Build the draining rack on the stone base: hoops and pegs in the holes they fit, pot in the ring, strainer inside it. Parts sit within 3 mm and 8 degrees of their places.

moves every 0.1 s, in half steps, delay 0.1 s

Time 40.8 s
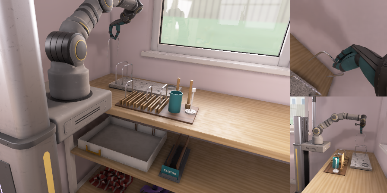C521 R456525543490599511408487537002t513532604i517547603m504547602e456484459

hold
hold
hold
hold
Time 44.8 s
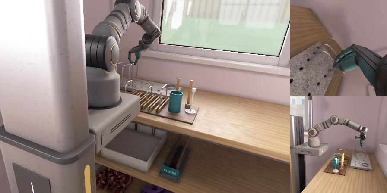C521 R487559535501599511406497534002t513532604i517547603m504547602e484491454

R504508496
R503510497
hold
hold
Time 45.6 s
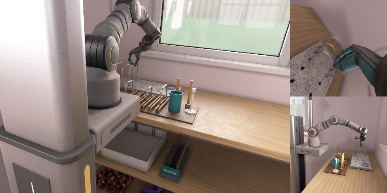C521 R487561535499599511406496533002t513532604i517547603m504547602e485492455

R499510501504496510500
R499512501504496510500
R499512501503496508500
R500512500501494504500
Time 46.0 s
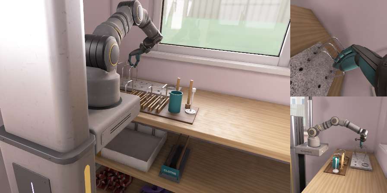C521 R487564535494599513405490531002t513532604i517547603m504547602e487494456

R500512500501494501500
hold
R501504499500498500500
R501500499
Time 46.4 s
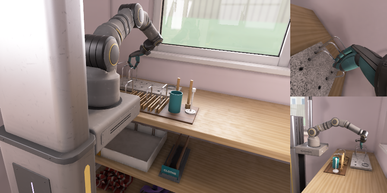C521 R486565535493599514405489528002t513532604i517547603m504546602e487496456

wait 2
Rt500498500i500502500m500502500
Rt500499499i499502500
hold
Rt501498500i499502500m500502500
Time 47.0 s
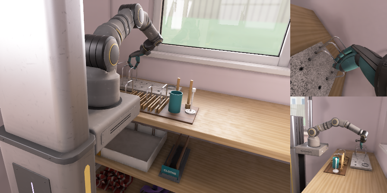C521 R486565535493599513405489528005t513531603i516549603m504548602e487496456

Rt500496500i500502500m500502500
Rt499497501
Rt499497501i501503501m500503502
Ri501500500m500501501
Rt499499500i501499500
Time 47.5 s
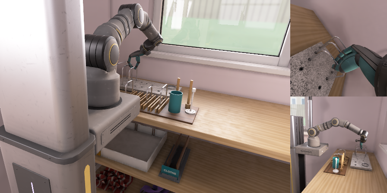C521 R486565535493599513405489528012t513527604i517552603m504551603e487496456

Rm500500501
Ri500498500
Ri500498500
Rm500501501
R501496499
R501482499i500500501
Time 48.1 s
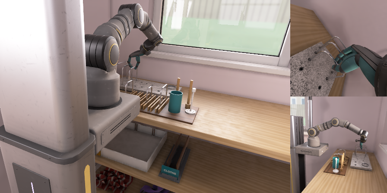C521 R486565535493599513405489528011t512527604i517549603m504552605e487496456

R503462497
R507434490i500501501e491470486
R514416477i500502501e491456477
R532428444499502501500
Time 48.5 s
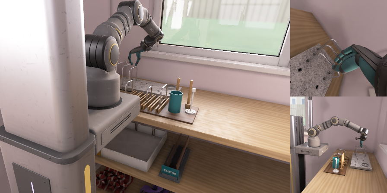C521 R488556534493599514405489528012t512527604i518550604m504552605e486491454

R550458414i500502501
R564482392497504503500
R566494386497504503500i500501500
R566496383497504503500i500501500
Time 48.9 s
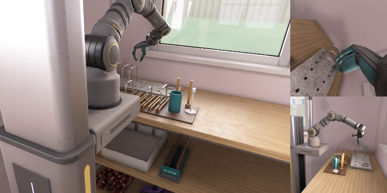C521 R497550517492599513405488531013t512527604i518551605m504552605e488480444

R566498383496504501500
R568498382
R568500382496502501500
R566498383497504503500
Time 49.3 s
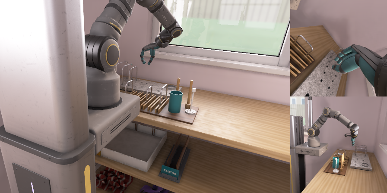C521 R508550497492599512406488533013t512527604i518552605m504552605e490473434

R568498384497504503500
R568498384496504501500e511486469
R566500386496502501500
R561500394496502501500
